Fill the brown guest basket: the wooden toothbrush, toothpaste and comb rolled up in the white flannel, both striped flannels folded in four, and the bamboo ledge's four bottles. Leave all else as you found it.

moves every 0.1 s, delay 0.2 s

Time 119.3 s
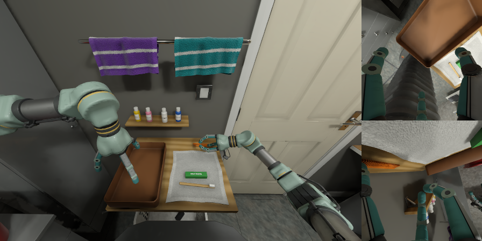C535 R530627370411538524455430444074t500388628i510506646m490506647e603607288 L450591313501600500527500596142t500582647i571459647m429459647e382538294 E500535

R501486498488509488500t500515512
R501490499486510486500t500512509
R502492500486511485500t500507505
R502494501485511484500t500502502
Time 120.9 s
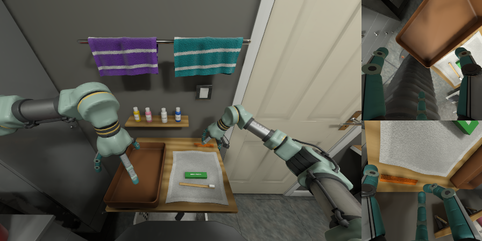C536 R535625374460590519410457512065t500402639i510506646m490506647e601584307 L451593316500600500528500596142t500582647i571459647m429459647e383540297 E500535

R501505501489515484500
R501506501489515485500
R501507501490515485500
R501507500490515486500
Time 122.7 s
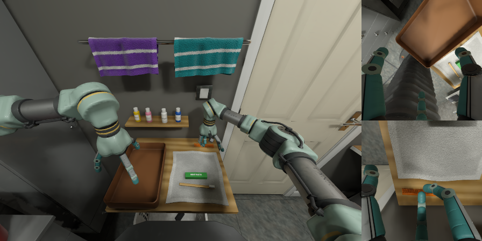C536 R537630375500600500414500552065t500402639i510506646m490506647e580571321 L451593317501600500528500596142t500582647i571459647m429459647e383540299 E500535

hold
hold
hold
hold
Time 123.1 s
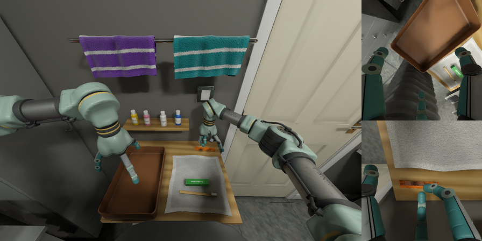C535 R533630370500600499414501552065t500402639i510506646m490506647e577570312 L447593311501600499528501596142t500582647i571459647m429459647e380539290 E500535

hold
hold
hold
hold
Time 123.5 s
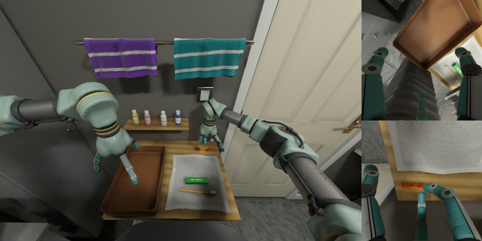C535 R534627377500600500414500551065t500402639i510506646m490506647e579569323 L449590317501600500527500596142t500582647i571459647m429459647e382538299 E500535

hold
R502500499t500509505i505503501m494503501
R503504502500501500500t500526508i523513500m477513500
R504510507500502500500t500527507
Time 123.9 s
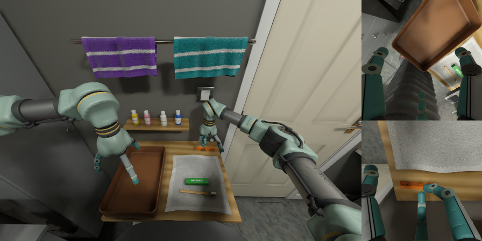C536 R536631371500600500414500551065t500402639i510506646m490506647e580572316 L451594312501600500527500596142t500582647i571459647m429459647e383541292 E500535

R505513509t500525502 L501500501
R505514510500503500500t500521500
R505513509t500520500
R504512506501503500500t500517500
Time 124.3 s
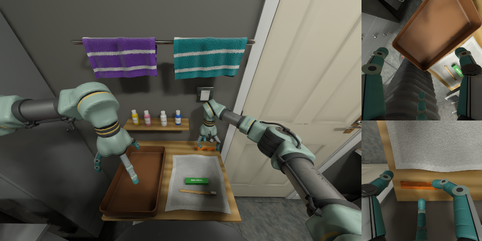C536 R537633374500600500415500552076t500431647i530518647m470517647e579573317 L451594313501600500527500596142t500582647i571459647m429459647e383541293 E500535

R504512504t500513500
R503511503501502500500t500512500
R502511502t500503500i494497499m506497499
R501510501t500512497i482489494m518490494
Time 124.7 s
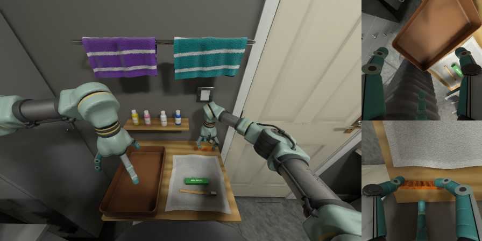C536 R538637376500600500416500554066t500454647i533519647m467519647e577575317 L451594312501600500527500596142t500582647i571459647m429459647e383541293 E500535

R500509500t500504499i497498499m503498499
R500508500t500502500i506503501m494503501
R500507499i511506503m489506503
R501507499
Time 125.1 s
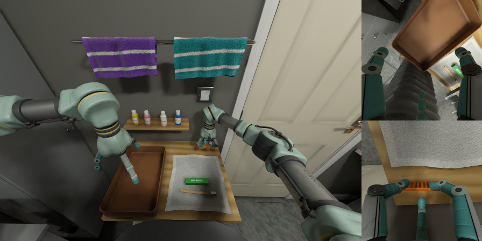C536 R538641377500600500417500555041t500465645i522513643m478513644e575577317 L451594312501600500527500596142t500582647i571459647m429459647e383541293 E500535

R501506498
R501504499
hold
R501501499
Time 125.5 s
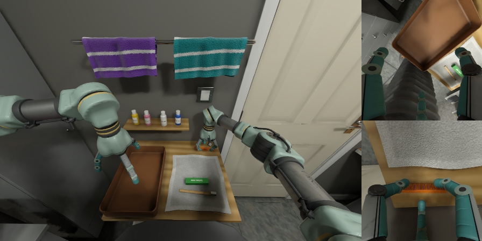C536 R538643378500600500417500555058t500463646i532518646m468518647e575579317 L451594312501600500527500596142t500582647i571459647m429459647e383541293 E500535

R501500498
hold
hold
hold
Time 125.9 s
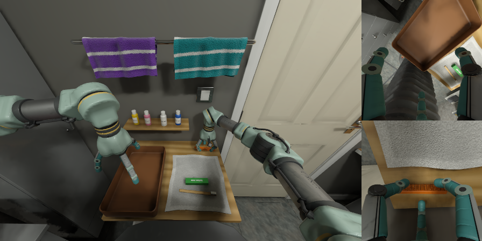C536 R538645378500600500417500555059t500462646i533519646m467519647e574579317 L451594312501600500527500596142t500582647i571459647m429459647e383541293 E500535

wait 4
R501501498
R501503499
R501505499
R500506500
R500506499
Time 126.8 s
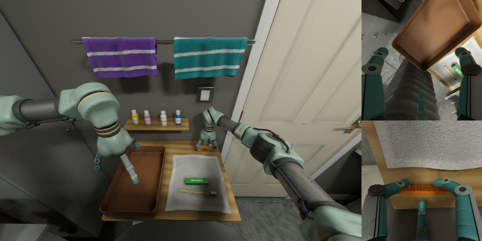C536 R538645378500600500417500555059t500462646i533519646m467519647e575580316 L451594312501600500527500596142t500582647i571459647m429459647e383541293 E500535

R500506499
R500504499
hold
hold
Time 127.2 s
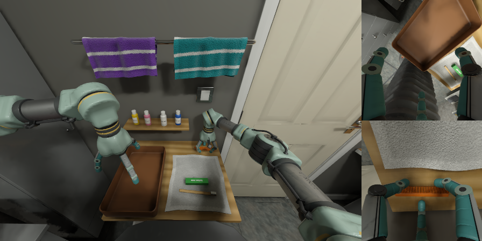C536 R538647378500600500417500555059t500462646i533519646m467519647e574581316 L451594312501600500527500596142t500582647i571459647m429459647e383541293 E500535

hold
hold
Rt500507500i493497500m507496500
Rt500511500i490495500m510495500
Rt500511500i490495500m510495500
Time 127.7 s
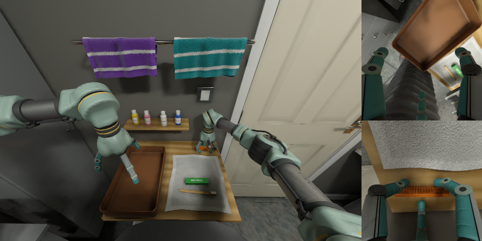C536 R538648378500600500417500555059t500463646i533518646m467518646e573581317 L451594313501600500527500596142t500582647i571459647m429459647e383541293 E500535

Rt500501500i497499499m503499499
Rt500504499i493496498m507496498
Rt500505499i493496498m508496498
Rt500505499m507496498
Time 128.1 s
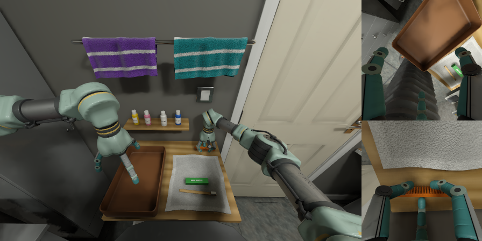C536 R538648378500600501417500555040t500472646i524514646m475514646e573581316 L451594313501600500527500596142t500582647i571459647m429459647e384541293 E500535

hold
Rt500504499i496499499m506496498
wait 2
R501496498
R501492498
R501488498
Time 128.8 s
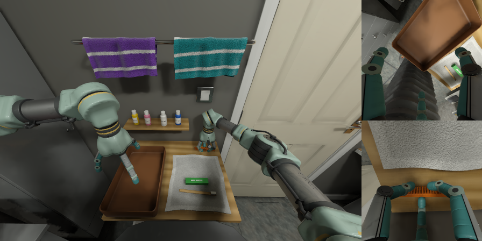C536 R538648378500600501417500555032t500476646i520510645m478513646e573581317 L451594313501600500527500596142t500582647i571459647m429459647e383541293 E500535

R501486498t500503499i496499499m506496498
R501485498
R500486498
R500489498
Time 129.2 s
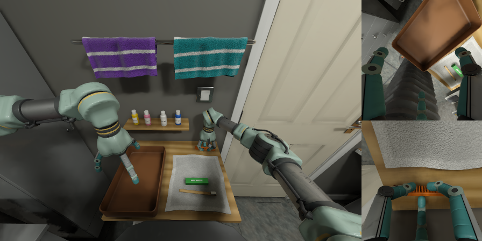C536 R538646378500600500417500555028t500478645i519509644m480511645e574580316 L451594312501600500527500596142t500582647i571459647m429459647e383541293 E500535

Rt500501500
R501496499i498501500m504498499
Rt500500501i499501500m504499499
Rt500499500i500502500m503499499
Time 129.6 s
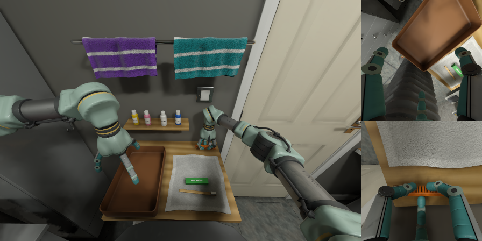C536 R538642378500600500417500555027t500479645i518509644m480511645e575578317 L451594312501600500527500596142t500582647i571459647m429459647e383541293 E500535

Rt500498501i501502501m502500500
R500498498t500497501i502503501m501500500
R499497494m499500500
R498496489t500499500i500501500m499500500
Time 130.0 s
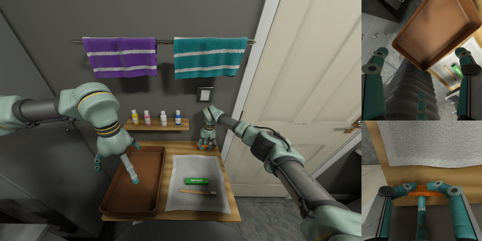C536 R538642378500600500417500555028t500478646i519510645m480511646e575578317 L451594312501600500527500596142t500582647i571459647m429459647e383541293 E500535

R496494481t500498500i502501501m498501501
R494493475
R492493470
R491494469
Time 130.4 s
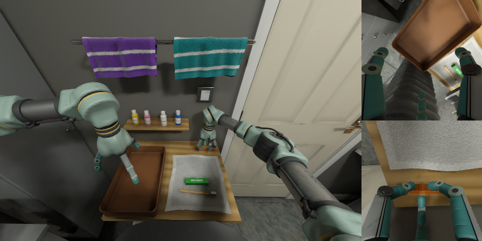C536 R538641375500600501417500555032t500475646i521512646m479512646e577578316 L451594312501600500527500596142t500582647i571459647m429459647e383541293 E500535

R490496468
R489497468499499501500
R488497467
R487497467499498500500
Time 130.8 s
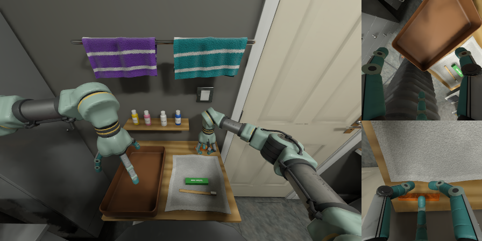C536 R535640367500600501417500555034t500475646i522512646m479512647e583578315 L451594312501600500527500596142t500582647i571459647m429459647e383541293 E500535

R487497467500498500500
R487497467
R487498467
R486498468500499500500
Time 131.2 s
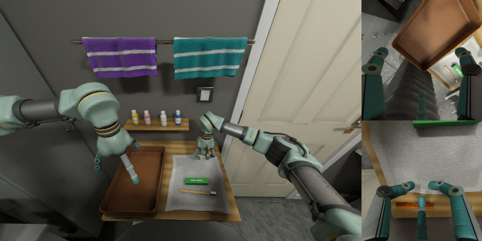C536 R531639356500600500416500554034t500475646i522512646m479512647e586580313 L451594313501600500527500596142t500582647i571459647m429459647e383541293 E500535

R487498469
R487498469499499500500
R488498470
R489498470500498500500
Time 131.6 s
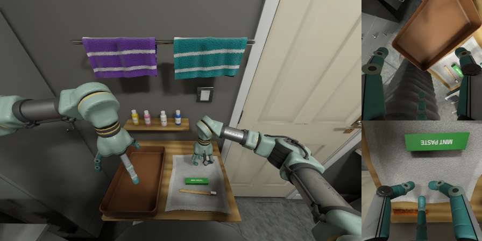C536 R526639347500600501415500553034t500475646i522512646m479512647e588581312 L451594313501600500527500596142t500582647i571459647m429459647e383541293 E500535

R490499471
R491499472
R492499472
R493499472
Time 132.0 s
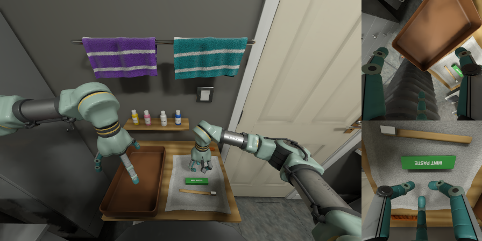C536 R523639338500600501414500552034t500475646i522512646m479512647e588583312 L451594313501600500527500596142t500582647i571459647m429459647e383541293 E500535

R494499471
R495500472
R496500476
R498501482
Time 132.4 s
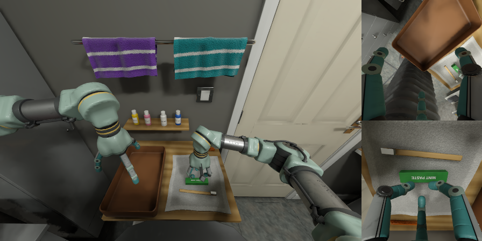C536 R521639330500600501414500551034t500475646i522512646m479512647e588584311 L451594313501600500527500596142t500582647i571459647m429459647e383541293 E500535

R499502488
R500504494
R500504497
R500504498
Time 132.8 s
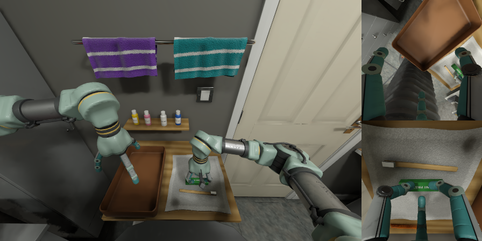C536 R520640325500600501414500551034t500475646i522512646m479512647e588586311 L451594313501600500527500596142t500582647i571459647m429459647e383541293 E500535

hold
hold
hold
hold
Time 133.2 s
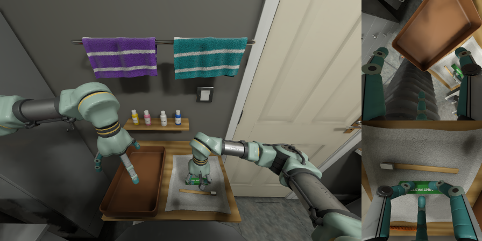C536 R520641324500600501414500551034t500475646i522512646m479512647e588587310 L451594313501600500527500596142t500582647i571459647m429459647e383541293 E500535

R501489503500496500500t500491500i508505500m492505500
R502479507500492500500t500483500i515509500m484509500
R505474514500486500500t500476500i521512500m478513500
R508476520500481500500t500476500i522513500m477513500
R512481525500478500500
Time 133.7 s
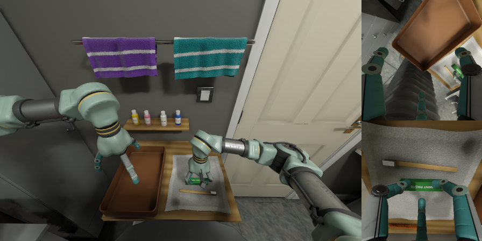C536 R520638326500600500412500547056t500463646i531518647m469518647e588585311 L451594313501600500527500596142t500582647i571459647m429459647e383541293 E500535

R515485528500476500500
R517488530500476500500t500497500
R519490532500476500500
R521492533500476500500
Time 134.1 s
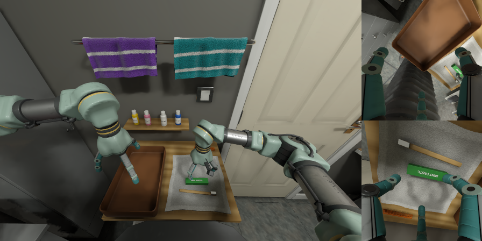C536 R523633333500600500404500526098t500443646i549528647m450528647e590578312 L451594313501600500527500596142t500582647i571459647m429459647e384541293 E500535

R522494533500476500500
R521495533501475500500
R520496533501475500500
R518496532501475500500
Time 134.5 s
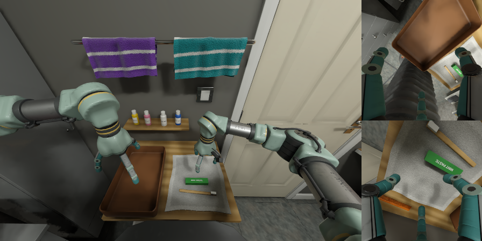C536 R529631343500600500400500501099t500442647i550529647m450529647e592572312 L451594313501600500527500596142t500582647i571459647m429459647e383541293 E500535

R516497531500476500500
R513498528500477500500
R511498525500479500500
R508498520501483500500
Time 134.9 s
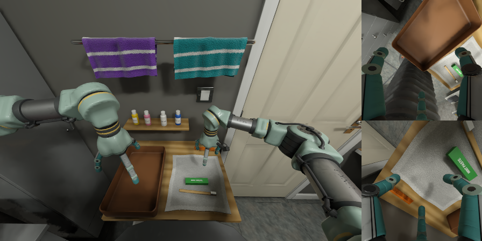C536 R534630352500600500402500478099t500442647i550529647m450529647e592568313 L451594313501600500527500596142t500582647i571459647m429459647e383541293 E500535

R506498516501487500500
R504499509501492500500
hold
hold
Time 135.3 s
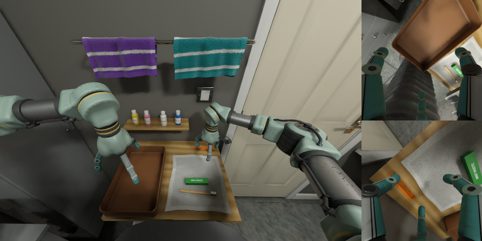C536 R537630360500600500409500458099t500442647i550529647m450529647e590566314 L451594312501600500527500596142t500582647i571459647m429459647e383541293 E500535

R501499499500499500500
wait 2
R500498499
hold
Rt500496501i504502501m497502501
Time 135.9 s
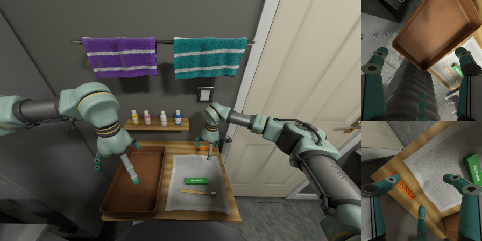C536 R537630361500600500410500455099t500442647i550529647m450529647e590566314 L451594313501600500527500596142t500582647i571459647m429459647e383541293 E500535

Rt500488502i510506502m490506502
Rt500481501i517509501m484510501
Rt500483499i517510499m483510499
Rt500489499
Rt500493499
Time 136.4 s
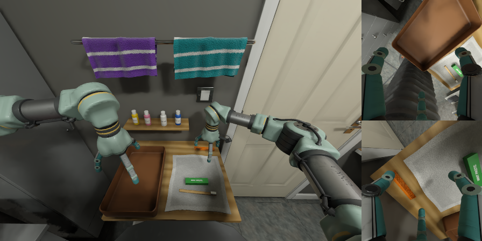C536 R537630361500600500410500455130t500426648i563536648m437537648e590566314 L451594313501600500527500596142t500582647i571459647m429459647e383541293 E500535

Rt500497499
hold
Rt500505500i496498500m504498500
R501501501t500513500i490494500m511494500
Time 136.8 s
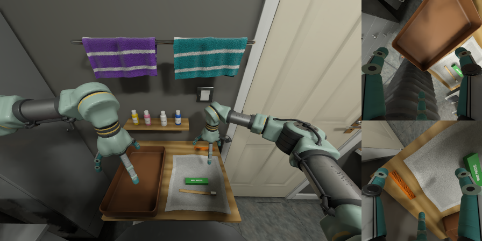C536 R537630361500600500410500455142t500418647i571541647m429541647e590566314 L451594313501600500527500596142t500582647i571459647m429459647e383541293 E500535

R501503503i490494500
R501506506t500510499i491495499m509495499
R501508508t500506500i491495500m509495500
R502509510t500505500i491494500m509494500
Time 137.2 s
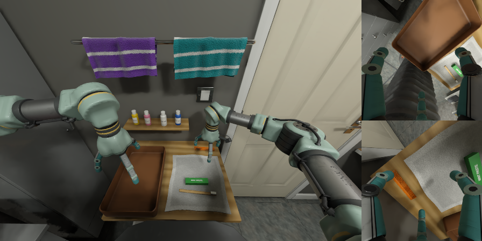C536 R537630362500600500410500456124t500430647i561535647m439535647e589566314 L451594313501600500527500596142t500582647i571459647m429459647e383541293 E500535

R502509511t500505500i490494500m510494500
R502509511t500506500i490494500m509494500
R502509511t500507500i490494500m510494500
R502509510501501500500t500508500i490494500m510494500
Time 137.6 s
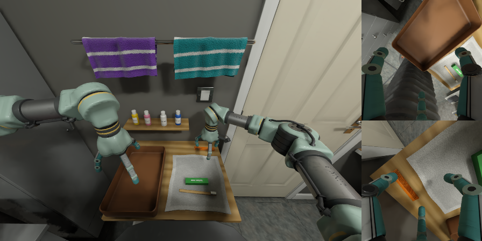C536 R537633365500600500410500455102t500437647i550529647m450529647e587567315 L451594313501600500527500596142t500582647i571459647m429459647e383541293 E500535

R502509510t500508500i490494496m510494496
R502508510t500509500i490494492m510494492
R501508509t500509500i489494488m511494488
R501507509t500511497i496498494m505498494
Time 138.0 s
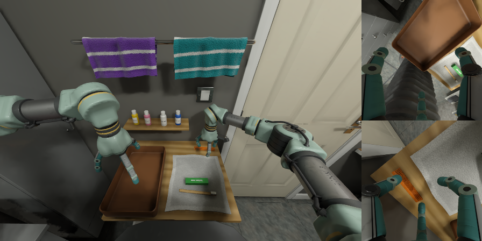C536 R538637369500600500410500456077t500447647i537521645m463521645e585569315 L451594312501600500527500596142t500582647i571459647m429459647e383541293 E500535

R501507508t500512492i496498494m504498494
R501506508t500512488i498499496m502499496
R501506508t500511492i497498499m502498499
R501505507t500512497i488493494m512493494
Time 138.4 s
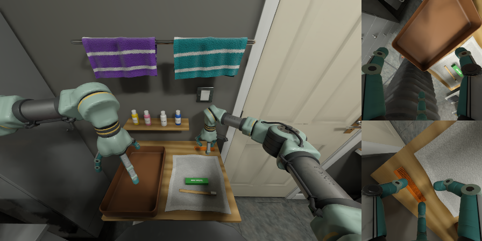C536 R538639372500600500410500456054t500461641i529517635m471517635e582571316 L451594312501600500527500596142t500582647i571459647m429459647e383541293 E500535

R500505507t500499500i499500499m500500499
R501505506t500498497
R501505506
R501505505
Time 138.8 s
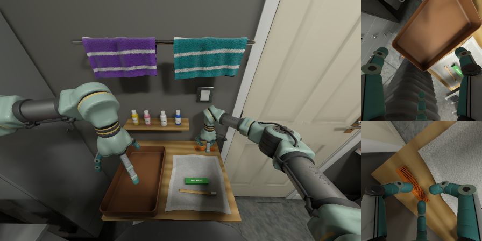C536 R538641374500600500410500456036t500472636i522512631m478513631e579572317 L451594312501600500527500596142t500582647i571459647m429459647e383541293 E500535

R500504505t500500499
R500504505
R500504505
R501504505i501500500
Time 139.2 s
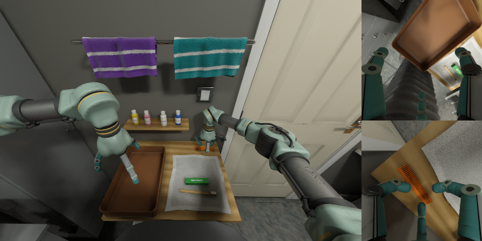C536 R538643377500600500410500456047t500468633i527516632m472516632e577573317 L451594312501600500527500596142t500582647i571459647m429459647e383541293 E500535

R501503505
R501503505
R501503504
R500503504
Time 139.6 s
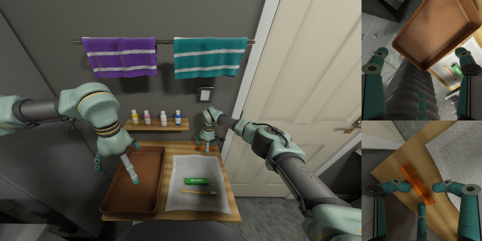C536 R538645379500600500410500456047t500468632i527516632m472516632e574574318 L451594312501600500527500596142t500582647i571459647m429459647e383541293 E500535

R500502503
R500502503
R501502503
R501502502
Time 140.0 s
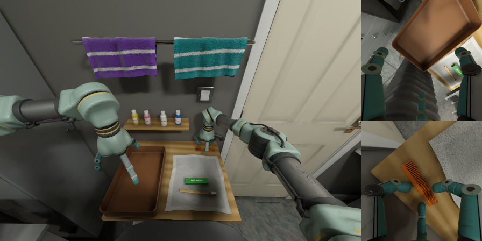C536 R538646380500600500410500456047t500468632i527516632m472516632e571574318 L451594312501600500527500596142t500582647i571459647m429459647e383541293 E500535

R501501502
hold
R501500500
hold
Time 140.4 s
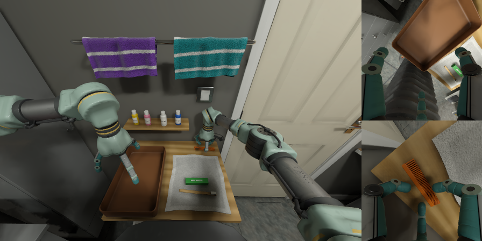C536 R538647382500600500410500456047t500468632i527516632m472516632e569575318 L451594312501600500527500596142t500582647i571459647m429459647e383541293 E500535

hold
hold
R501501498
R501503498
R501505498
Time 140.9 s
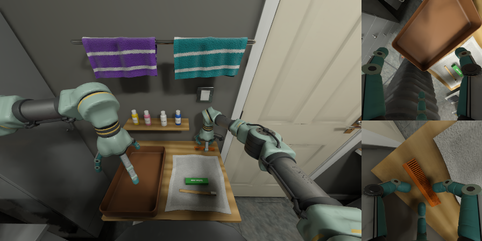C536 R538647382500600500410500456047t500468632i527516632m472516632e568575319 L451594312501600500527500596142t500582647i571459647m429459647e383541293 E500535

R500506498
R500506498
R500506498
R501506498
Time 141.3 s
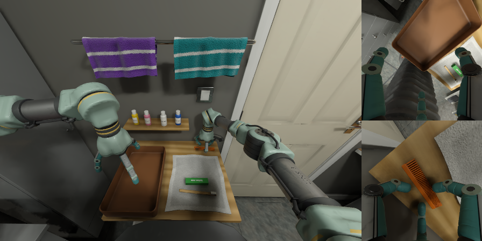C536 R538649382500600500410500456047t500468632i527516632m472516632e568576318 L451594312501600500527500596142t500582647i571459647m429459647e383541293 E500535

R501506498
hold
hold
hold
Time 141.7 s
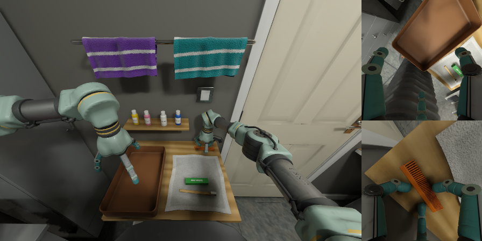C536 R538651382500600500410500456047t500468632i527516632m472516632e567578318 L451594312501600500527500596142t500582647i571459647m429459647e383541293 E500535

Ri500500501
Rm500500501
hold
Rt500504501i497498501m503498501
Rt500504500i496498500m504498500
Ri496498500m504498500
Rt500506500i496498500m504498500
